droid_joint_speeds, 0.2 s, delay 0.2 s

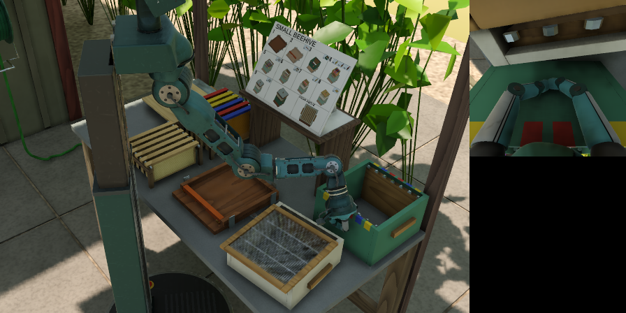R joints 10 33 64 -30 -79 -96, 608 -122 89, 22 14 -96, -4 99 13, 14, tips 0 -4 150, 6 4 152, -30 18 151. Torso joints 696. Base. Camera 72 -1353 1360, 11 79 -61, 99 -13 1

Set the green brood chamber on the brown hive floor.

[0.01, -0.06, 0.26, 0.01, -0.15, -0.07, 0.80, 0.000, 0.000, 0.000, 0.000, 0.000, 0.000, 0.000, 0.000, 0.000, 0.000, 0.000, 0.000, 0.00]
